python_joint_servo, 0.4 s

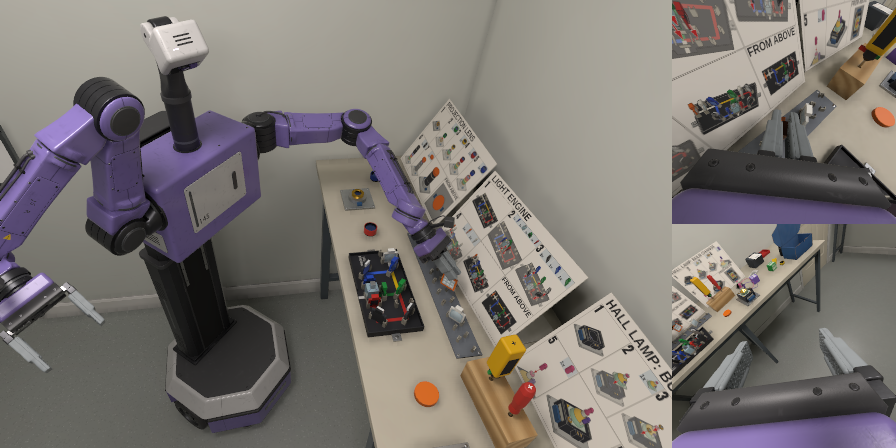R joints 170 -15 -96 144 99 -99 89, 245 -473 326, 87 2 -50, -4 -99 -11, 94. L joints 91 50 74 87 35 37 50, 723 254 111, 81 -12 -57, -14 -99 1, 11. Torso joints 768. Base. Camera 817 -581 1000, -36 63 -69, 85 53 5
right.servo_j([2.965, -0.271, -1.667, 2.506, 1.734, -1.720, 1.561])
right.gripper.move(0.094)
left.servo_j([1.581, 0.870, 1.299, 1.518, 0.611, 0.654, 0.870])
left.gripper.move(0.011)
torso.move(0.768)
base.move(0.000, 0.000, 0.000)

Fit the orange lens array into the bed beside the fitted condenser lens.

right.servo_j([2.965, -0.270, -1.666, 2.506, 1.734, -1.719, 1.561])
left.servo_j([1.692, 0.996, 1.265, 1.867, 0.292, 1.145, 1.105])
left.gripper.move(0.000)
